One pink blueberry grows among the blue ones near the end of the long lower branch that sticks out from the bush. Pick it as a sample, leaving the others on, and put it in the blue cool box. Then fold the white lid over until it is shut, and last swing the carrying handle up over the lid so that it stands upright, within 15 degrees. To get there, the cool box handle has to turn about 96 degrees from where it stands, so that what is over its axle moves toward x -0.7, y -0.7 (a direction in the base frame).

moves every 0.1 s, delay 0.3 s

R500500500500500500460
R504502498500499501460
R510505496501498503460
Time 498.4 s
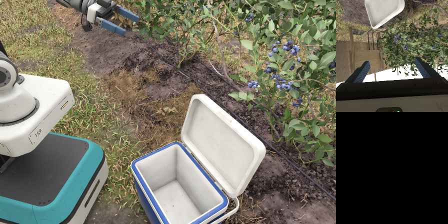C540 R469571446590536476525501597110e365491410

R522511492503496507500
R534517487504495510500
R545522482505494513500
R550525480505494515460
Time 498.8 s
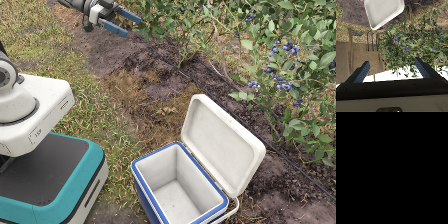C540 R472572445590538478524500597110e365491410

R553527478506494515460
R555527478507493513460
R556526478508491510460
R555525479508490508460
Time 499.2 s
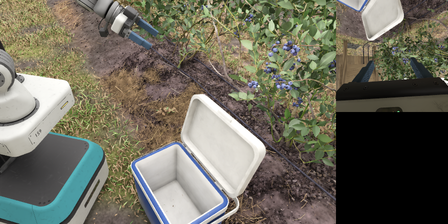C540 R490581438582556488516498599084e373491414

R546520483507491506460
R532513489505493503461
R522506493503494500500
R519505494503495499500
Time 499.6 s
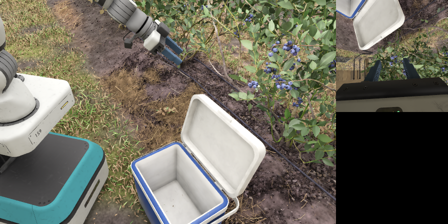C540 R512592429574567504505489599048e393495415

R519506494503496498500
R518506494503496498500
R523509492504493498500
R538514487507488496500
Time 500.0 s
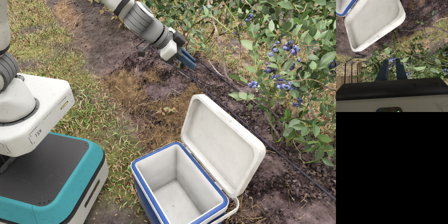C540 R521596426572568513497484599014e404499413

R551519482509484493500
R557521480510481488500
R557519480510480484500
R558519480509480480500
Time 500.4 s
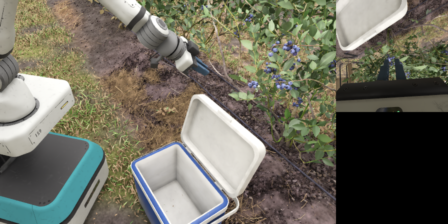C540 R533601422572564527484478596014e415505409

R556517481508480477500
R553517484507481474500
R547517489507481473500
R538518501506483474500
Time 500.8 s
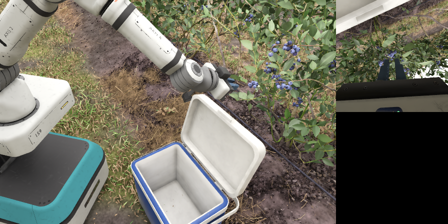C540 R556609414572542554453473584014e438524397

R527516509505485478500
R516511512503490484500
R508506509502494490500
hold
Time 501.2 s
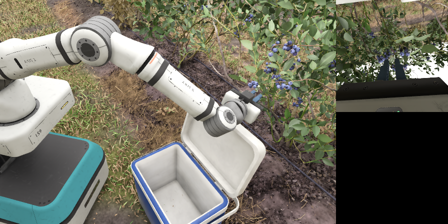C540 R574616411565513575426489567014e456558387

hold
hold
R500500500
hold
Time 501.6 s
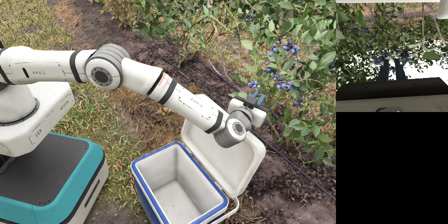C540 R577618414560503580420496560014e461575387

R502501503
R505501508
R508502511
R510503512
R510503512
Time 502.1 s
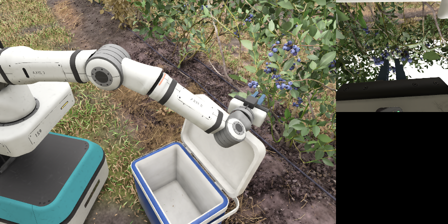C540 R578618415560503580420496560014e461576387

R509501512
R508500511
R507500511
R507500510
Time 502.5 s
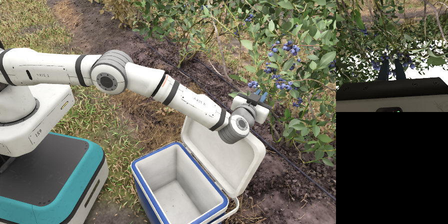C540 R582619420560504580420496560014e462581390

R507499509
R506500507
R505501506
R503499504
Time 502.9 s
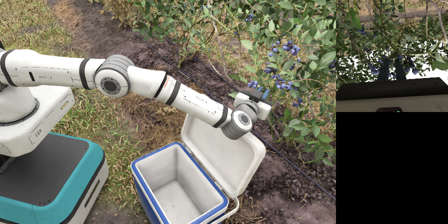C540 R585619424560504580420496560014e463586392

hold
hold
hold
R500500500500500500494
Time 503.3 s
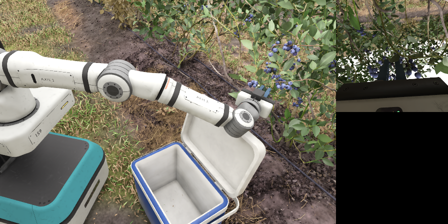C540 R586620426560504580420496560014e463591394

hold
hold
hold
hold
hold
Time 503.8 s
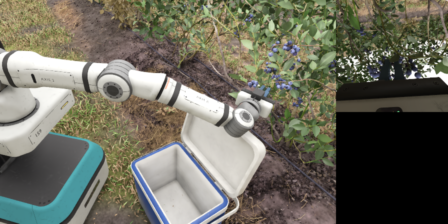C540 R586620426560503580420496560007e463591394

R499503500498500501500
R499506499496500503500
R498510499493500505500
R498513498491499506500
R498511499492499506500
R498509497494500505500
